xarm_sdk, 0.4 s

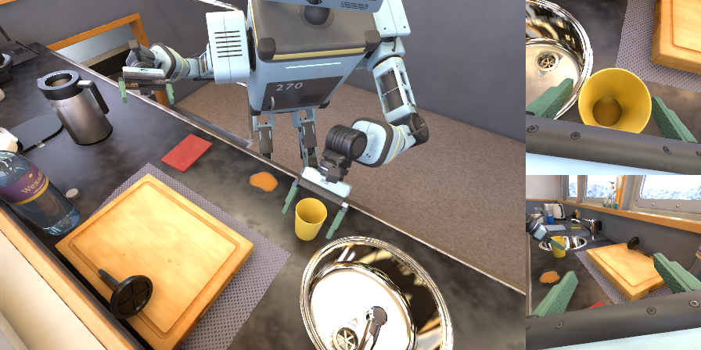R 214 -485 1024, 98 19 -7, 20 -94 28, 110. L 595 -119 888, 50 -49 -71, -71 -71 -1, 110. Camera 894 -286 1451, -63 12 -77, 18 98 0
right.set_servo_cartesian([214.3, -485.4, 1024.1, 103.7, -73.4, 88.0])
right.set_gripper_position(850)
left.set_servo_cartesian([594.8, -119.4, 887.8, -178.9, -44.9, -45.9])
left.set_gripper_position(850)

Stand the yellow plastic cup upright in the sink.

right.set_servo_cartesian([214.2, -485.4, 1023.9, 103.6, -73.4, 88.0])
left.set_servo_cartesian([595.6, -120.3, 885.4, -178.9, -45.0, -45.9])
left.set_gripper_position(541)
